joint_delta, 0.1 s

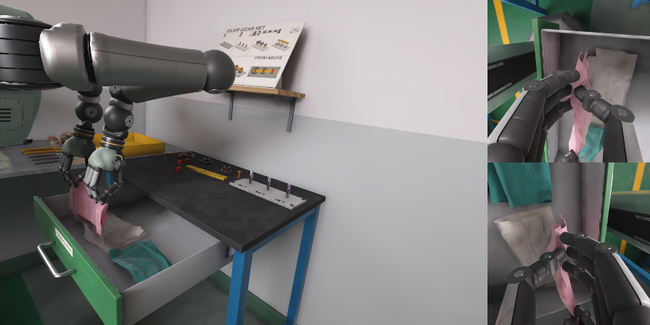R joints 96 38 -109 142 -71 4 24, 253 -137 829, -25 5 -97, -95 19 26, 0, tips 0 -13 143, 23 -2 144, 0 4 148, -23 -4 144. L joints 104 10 -114 127 -63 13 11, 275 38 827, -25 6 -97, 94 -21 -26, 0, tips 0 16 143, 23 5 144, 0 -1 147, -23 5 144. Torso joints 665. Base. Camera -159 -790 1153, 87 43 -25, 47 -88 11

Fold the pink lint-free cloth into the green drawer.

R484503489478502483473500t500507497i500501500m500491497r500499499 L484494486484504484488501t500495498i500499500m500507498r500500500
